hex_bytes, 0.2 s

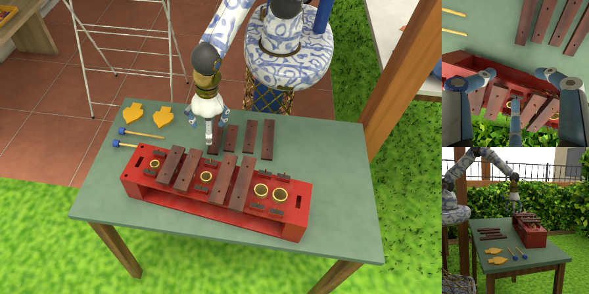R -38 705 608, -2 100 -1, 90 1 -43, 75, tips 0 -45 146, 40 23 146, -39 22 146. Base. Camera 901, 0 79 61, 100 0 0

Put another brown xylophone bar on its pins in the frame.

9F374B8DD7F18019B7781800800800800800800800800800800800800
